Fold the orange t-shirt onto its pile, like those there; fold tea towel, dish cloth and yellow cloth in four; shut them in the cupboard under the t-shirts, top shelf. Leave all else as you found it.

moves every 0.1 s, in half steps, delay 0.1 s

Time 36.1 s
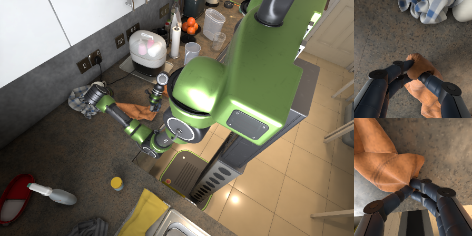C557 R486737416500600500557500582000t500492645i512503646m488503646e579690407 L419714399486599510525494597000t500508645i512494647m488496647e492685332

R518500516 L474536517500498502500
R518500516 L472536517
R520498516 L472536517
R520498516 L474536517502498500500
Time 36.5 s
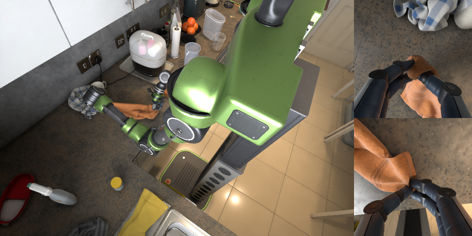C557 R489736419500600500557500582000t500492645i512503646m488503646e581690407 L414720402486599509523494597000t500508645i512494647m488496647e489683334

R517498514 L478528516
R511500511 L485520510
R508500505 L491510505
hold
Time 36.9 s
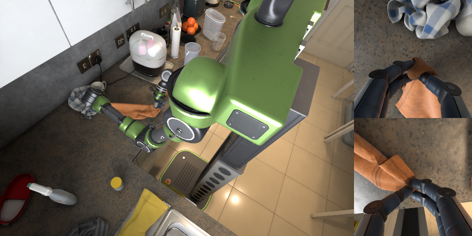C557 R492736422500600500557500582000t500492645i512503646m488503646e583690406 L409726405486599510522493597000t500508645i512495647m488496647e486681336

hold
hold
R502498498 L502498498
R502488496502500502500 L503490494500498502500
R501476492504500504500 L504478486
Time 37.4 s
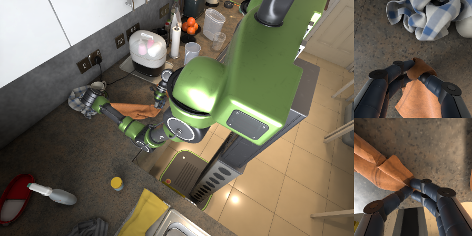C557 R492736422500600500557500582000t500492645i512503646m488503646e583690406 L409727406486598510522493597000t500508645i512495647m488496647e485681336

R501458488505502507500 L507460477504498504500
R502446482505504509500 L507448469503498506500
R500436480507504511500 L508440465505498507500
R500434480507504511500 L508438463503496506500
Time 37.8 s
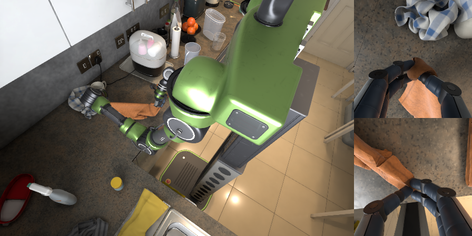C557 R492729420496600503558500581000t500492645i512503646m488503646e585690405 L410720402483598511521492597000t500508645i512495647m488496647e488683334

R498434482507504511500 L508438463505496507500
R500434482507504513500 L510442461503496506500
R500436480507504513500 L511444459505498509500
R502438480509504513500 L513446455505496507500
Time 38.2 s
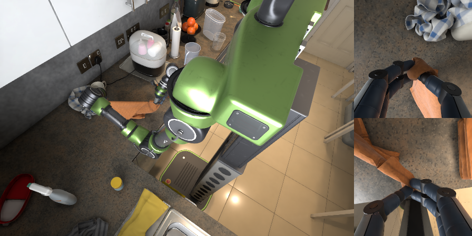C557 R491717417488599507560501580000t500492645i512503646m488503646e587690405 L411709395478597514519490598000t500508645i512495647m488496647e491684331

R504440480509504513500 L515448453505496507500
R506442483509504513500 L520452450505494507500
R506446483506506515500 L522454448505494507500
R506446483506506515500 L522458446505494507500
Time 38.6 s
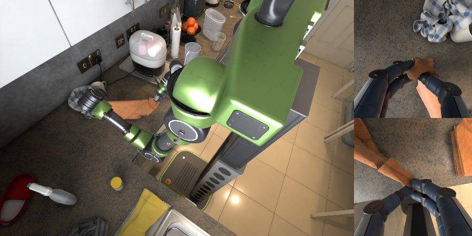C557 R491707414481597513562502578000t500492645i512503646m488503646e590690405 L413700387474595517517488598000t500508645i512495647m488496647e494686327

R506448483506506515500 L522458446507494507500
R506446483508504515500 L524460444507494507500
R506448481508506515500 L524458444507492507500
R508450483506506515500 L522460446506492505500
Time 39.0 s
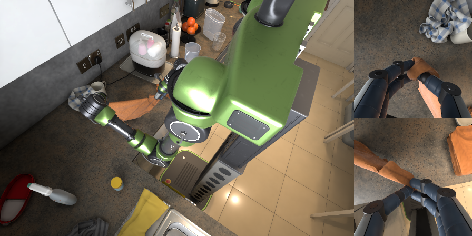C557 R492697411472594518564504576000t500492645i512503646m488503646e592689406 L417693377469593520514484598000t500508645i512495647m488496647e500688322

R506458485505504513500 L519466456504494504500
R505468490505502509500 L514474467504496504500
R503482494504502504500 L508486483
L505494492
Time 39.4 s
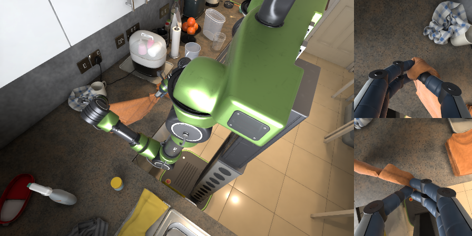C557 R492690408466592522566506575000t500492645i512503646m488503646e594689407 L420687370465591522511481598000t500508645i512495647m488496647e504689319

hold
hold
hold
hold
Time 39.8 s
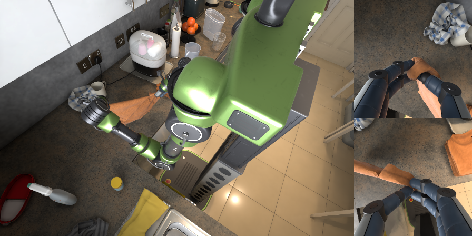C557 R492690408466591522566506574000t500492645i512503646m488503646e594689407 L420687369465591522511481598000t500508645i512495647m488496647e505689319

hold
hold
hold
hold
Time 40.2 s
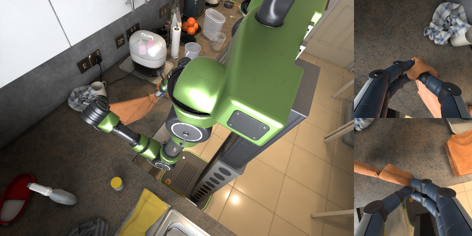C557 R492690408466591522566506574000t500492645i512503646m488503646e594689407 L420687369465591522511481598000t500508645i512495647m488496647e505689319

hold
hold
hold
hold
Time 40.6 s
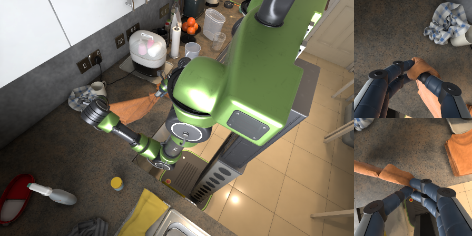C557 R492690408466591522566506574000t500492645i512503646m488503646e594689407 L420687369465591522511481598000t500508645i512495647m488496647e505689319

hold
hold
hold
hold
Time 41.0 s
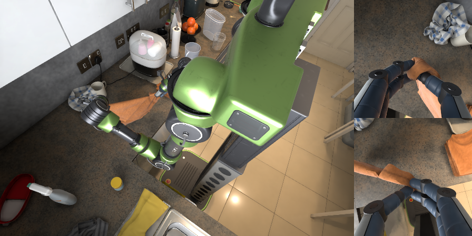C557 R492690408466591522566506574000t500492645i512503646m488503646e594689407 L420687369465591522511481598000t500508645i512495647m488496647e505689319

hold
hold
hold
hold
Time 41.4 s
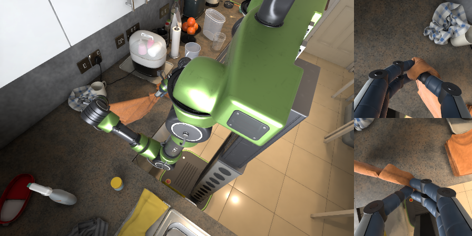C557 R492690408466591522566506574000t500492645i512503646m488503646e594689407 L420687369465591522511481598000t500508645i512495647m488496647e505689319

R502508500 L502508500498500498500
R502518500498500500500 L500522500498502498500
R502534502496500498500t500528483 L500540502496504496500
R500544504496500496500 L500554502496506496500
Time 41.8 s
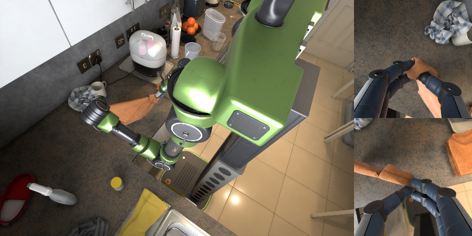C557 R492692408467592522567507574000t500492645i512503646m488503646e595689407 L420689369466592521512482598000t500508645i512495647m488496647e505689319

R499552506495500493500 L499560506494506495500
R497554508495500493500 L497562508494506495500
R494554513495498493500 L494562513493506493500
R490552517495498493500 L492560517495506493500
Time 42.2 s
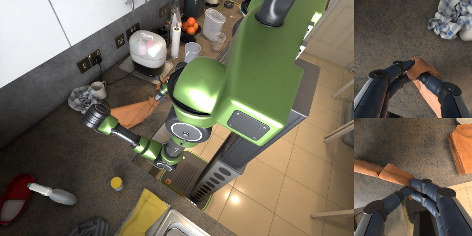C557 R492701410470594519567506574000t500492645i512503646m488503646e597688406 L419700370470594519515485598000t500508645i512495647m488496647e507689319

R487550525495498493500 L489556525495504493500
R485548529495498491500 L485552529495504493500
R482548534495496491500 L482550534495506493500
R482548536495496489500 L482550536493506493500
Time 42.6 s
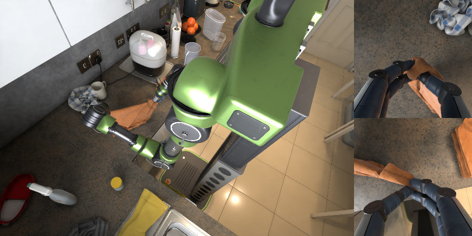C557 R489710414475596515566505575000t500492645i512503646m488503646e595689405 L417711375475595516517488598000t500508645i512494647m488496647e504689320

R482548538495496489500 L482550536492506495500
R482546536495498489500 L484550538494506495500
R480546536495498491500 L482548538495506493500
R480544538495496491500 L484548538495504493500
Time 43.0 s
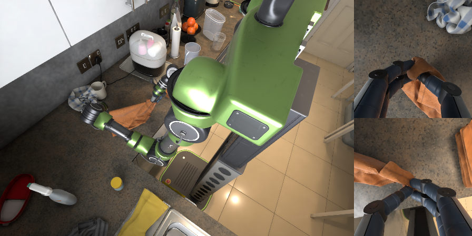C557 R485719421481597512565503576000t500492645i512503646m488503646e588690405 L413720382480597513520491597000t500508645i512494647m488496647e499688323

R480544540495496491500 L480544540495504493500
R479542542495496491500 L481546540494504495500
R479542542497498492500 L479544542496504496500
R477540544497496492500 L479542544496504496500
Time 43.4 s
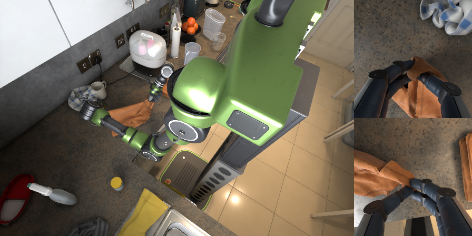C557 R481727428486599508563503578000t500492645i512503646m488503646e581690407 L409729389484598510523494597000t500508645i512494647m488496647e492685328

R477540544497496492500 L477540546496504496500
R479538544497496494500 L479538544496504496500
R482530536496498496500 L482532534496504496500
R487522527496498496500 L489524527
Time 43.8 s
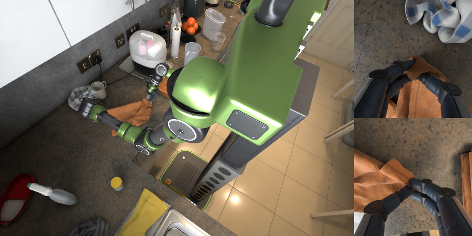C557 R477735436491599506561501579000t500492645i512503646m488503646e572690410 L405737397487599508525496597000t500508645i512494647m488496647e485682333

hold
R500504504
hold
L502498498
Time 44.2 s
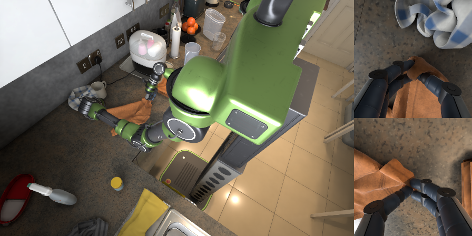C557 R476737438493600504561501579000t500492645i512503646m488503646e569690412 L404739399488599507526496597000t500508645i512494647m488496647e481680336

hold
hold
hold
hold
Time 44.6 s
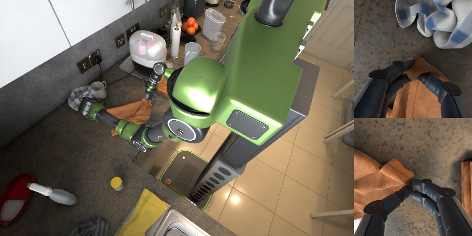C557 R476737438492600504561501579000t500492645i512503646m488503646e568690412 L404739399488599507526496597000t500508645i512494647m488496647e481680336

R500500500
hold
hold
R502498500
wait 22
Lt500481489i500514492m500513492
Lt500502497i500495498m500494498
Lt500519500i500480500m500479500
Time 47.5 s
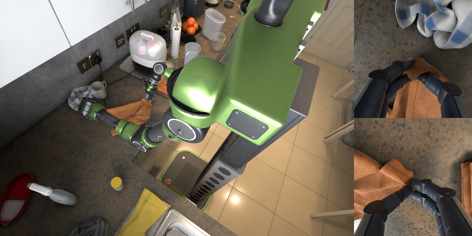C557 R475737438492600504561501579000t500492645i512503646m488503646e568690413 L404739399488599507526496597000t500508645i512494647m488496647e481680336

Lt500523501i500478500m500476501
Lt500521501i500480500m500479501
Lt500508500i500491500m500491500
Lt500501500i500498500m500498500
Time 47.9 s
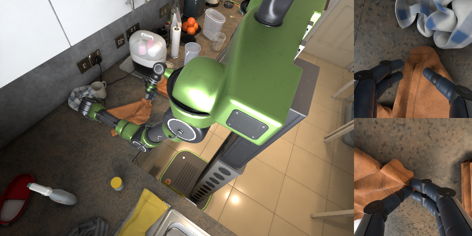C557 R475737438492600504561501579000t500492645i512503646m488503646e568690413 L404739399488599507526496597037t500528645i512474646m488474647e481680336

hold
hold
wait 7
L500488498
L500476496
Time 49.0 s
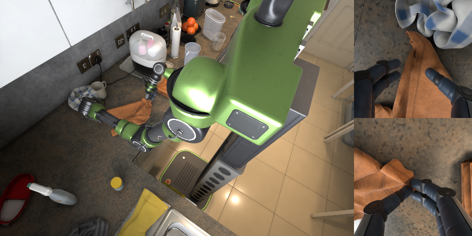C557 R475737438492600504561501579000t500492645i512503646m488503646e568690413 L404739399488599507526496597040t500529645i512472646m488472647e481680336

L503458490500502498500
L508444483498504498500
L513436477498506498500
L517436474496508498500
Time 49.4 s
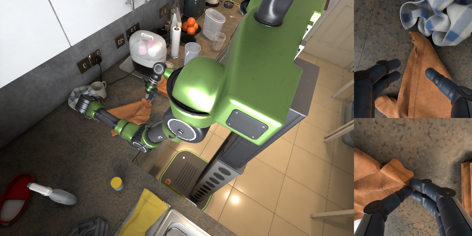C557 R475737439492600504561501579000t500492645i512503646m488503646e568690413 L404732397489599507527496596040t500529645i512472646m488472647e482680335

L523440470496510498500
L530446467496512496500
L536456462494514495500
L541464460495516493500
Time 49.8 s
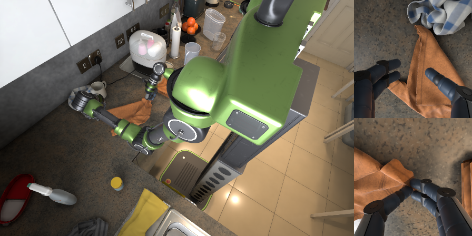C557 R475737438492600504561501579000t500492645i512503646m488503646e568690413 L408721392491599506533497594040t500529645i512472646m488472647e483681333

L545474459495516493500
L549484457493516491500
L553492456493518491500
L553496456493518491500
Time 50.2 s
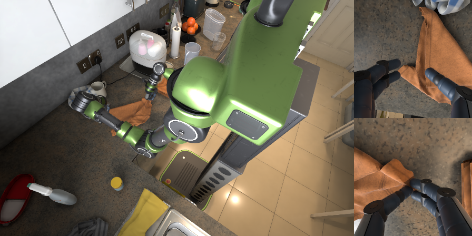C557 R475737438492600504561501579000t500492645i512503646m488503646e568690413 L416717385495600503542499591040t500529645i512472646m488472647e486683330

L547498461495516491500
L536498470495512493500
L522498482
hold
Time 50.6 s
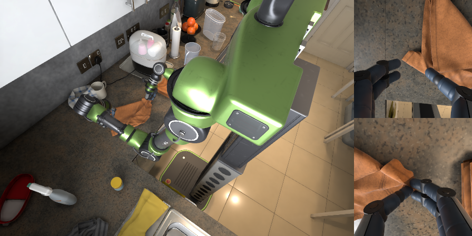C557 R475737438492600504561501579000t500492645i512503646m488503646e568690413 L424717378500600500550500586040t500529645i512472646m488472647e490685328

hold
hold
L504510500500504500500t500497500i500503500m500503500
L508522501500508500500t500496500i500504500m500505500
L510542501500512500500t500496500i500504500m500505500
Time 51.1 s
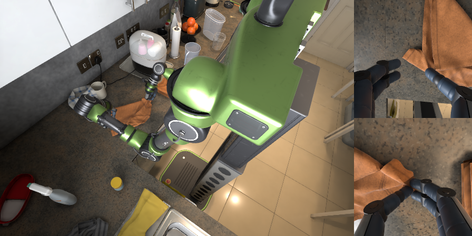C557 R475737439492600504561501579000t500492645i512503646m488503646e568690413 L425717378500600500551500586039t500529645i512472646m488472647e491685328

L512556501500514500500t500500501i500500501m500501500
L512566499500514500500t500493498i500505499m500506498
L510570499500514500500t500498500i500502500m500501500
L508570501500510500500t500493498i500506499m500506499
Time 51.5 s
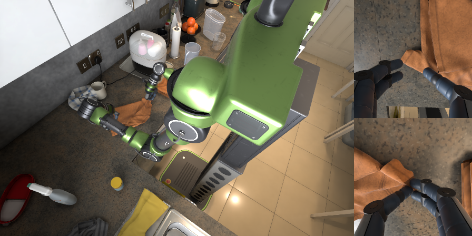C557 R475737438492600504561501579000t500492645i512503646m488503646e568690413 L426726378501600500558500582032t500525645i512475647m488477646e493686327

L506568501502508500500t500502501i500499501m500498501
L506556501t500502501i500499501m500499501
L504542498
L502526498500500502500m500499500
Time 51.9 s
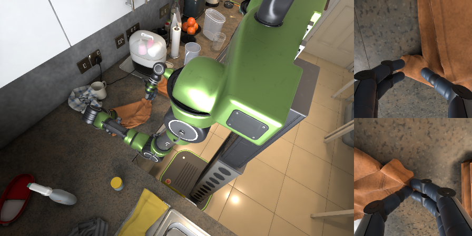C557 R475737438492600504561501579000t500492645i512503646m488503646e568690413 L427739378501600500562499578027t500523645i512478647m488479646e494686327

L502516498
hold
L502502500
hold
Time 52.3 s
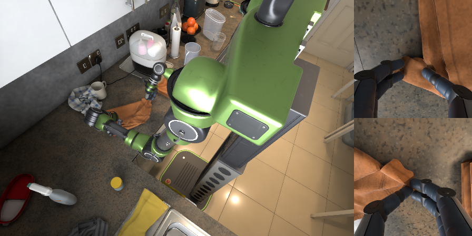C557 R475737438492600504561501579000t500492645i512503646m488503646e568690413 L427742378500600500562500578029t500523645i512477647m488478646e494686327

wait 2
L502502498t500496500i500506499m500505500
L502504498
Lt500496500i500506500
L502504498t500496500i500505500m500505500
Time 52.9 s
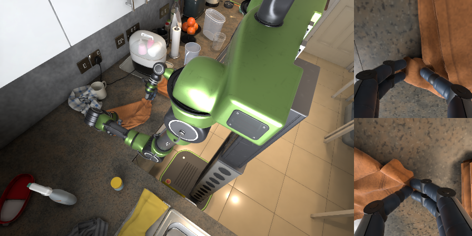C557 R475737438492600504561501579000t500492645i512503646m488503646e568690413 L427743378500600500563500578022t500520645i512482646m488481646e494686327

Lt500496500i500505500m500505500
Lt500496500i500505500m500505500
L500506498t500496501i500505500m500505500
Li500505500m500505500
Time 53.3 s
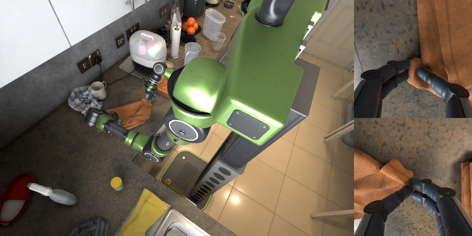C557 R475737439492600504561501579000t500492645i512503646m488503646e568690413 L427743378500600500563499578012t500516645i512487647m488487647e494686327

Lt500496501i500505500m500505500
Lt500496500i500505500m500505500
Lt500501500i500506500m500505500
L502504496i500506500m500506500
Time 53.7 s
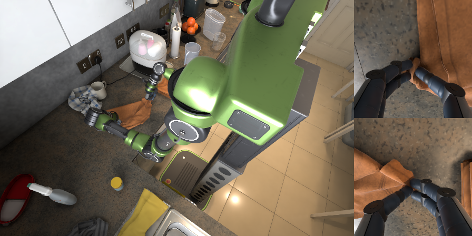C557 R476737439492600504561501579000t500492645i512503646m488503646e568690413 L427743379500600501563499578004t500512645i512492647m488491647e494686327

L502504496i500507499m500506499
Li500506499m500507499
L504506498t500495498i500506497m500505497
Lt500484493i500513493m500513493
Lt500474486i500521488m500520488
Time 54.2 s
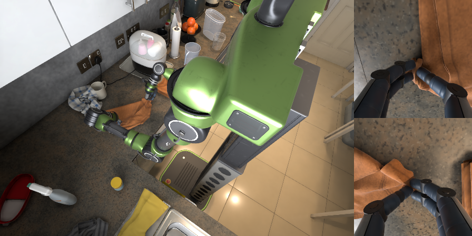C557 R475737438492600504561501579000t500492645i512503646m488503646e568690413 L427743378500600500562500578001t500514645i512496647m488496647e494686327

L502504498t500472485i500522487m500522488
hold
L502504498t500475486
hold
hold
L502506498
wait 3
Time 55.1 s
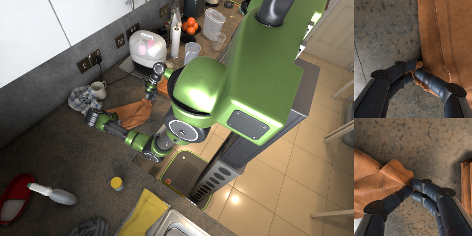C557 R476737438492600504561501579000t500492645i512503646m488503646e568690413 L427743378500600500562500578000t500511644i512498646m488497646e494686327

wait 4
R498490500502500502500 L502494498502498502500
R496480502 L502480496504494504500
R492464503504502504500 L500458496505490507500
R488450503505502507500 L501440494507486511500
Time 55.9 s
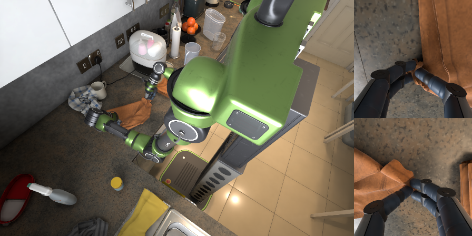C557 R475735439492600505561501579000t500492645i512503646m488503646e568690413 L427741378499600501561500579000t500511644i512498646m488497646e495686326

R485442504507504509500 L499428494509486513500
R485438504507502511500 L499426494511486513500
R485438506507502511500 L496426496511486513500
R483438506507502513500 L494428499511488513500
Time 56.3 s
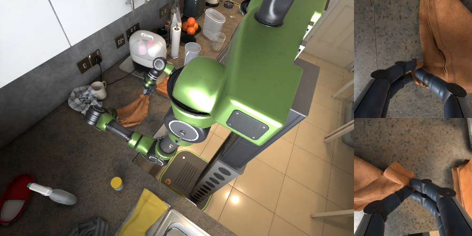C557 R472725440486599509562502578000t500492645i512503646m488503646e567689413 L426729377491599506554500584000t500511644i512498646m488497646e499688324

R483438506507504513500 L494428501512488515500
R483436506508504515500 L492428501512490515500
R485434508508504517500 L492428501514490516500
R485434508510504517500 L492430501514492518500
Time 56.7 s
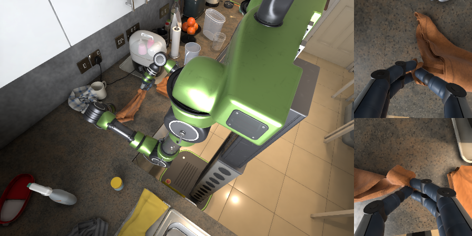C557 R468714441478597514563503577000t500492645i512503646m488503646e566689413 L424716378481597513548498588000t500511644i512498646m488497646e502688322

R485434508510504517500 L492430503514492518500
R483434508510504517500 L492430503514492518500
R481434508510504519500 L489428505514492516500
R481436510510504517500 L485430506514492516500
